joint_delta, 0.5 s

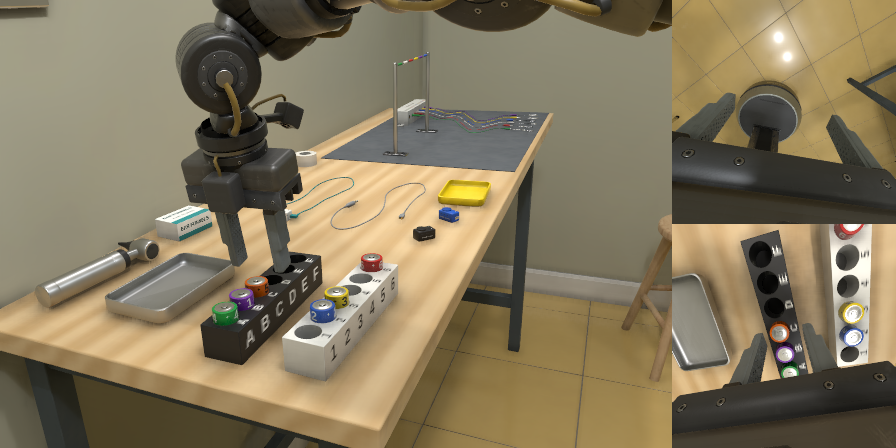R joints 114 37 120 46 59 51 130, 457 -758 84, -13 -12 -98, -71 70 1, 44. L joints 139 -10 -133 83 -41 54 -172, 527 -10 218, 0 0 -100, 0 -100 0, 110. Torso joints 597. Camera 581 -164 342, -32 -88 -35, -93 36 -4

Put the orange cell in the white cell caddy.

R491520527466488517497500 L500500500499500501500500
